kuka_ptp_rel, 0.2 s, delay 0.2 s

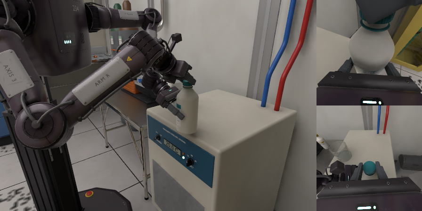R joints 31 17 -36 110 -58 -42 -119, 513 88 1010, 47 67 -57, 82 -57 0, 36. L joints 93 43 -144 117 23 -43 -87, 513 90 882, 77 -36 -53, -42 -91 0, 82. Torso joints 743. Camera 549 -612 1184, -19 91 -36, 98 20 -3

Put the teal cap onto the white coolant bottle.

R: GRIP(56.3)
L: GRIP(71.9)
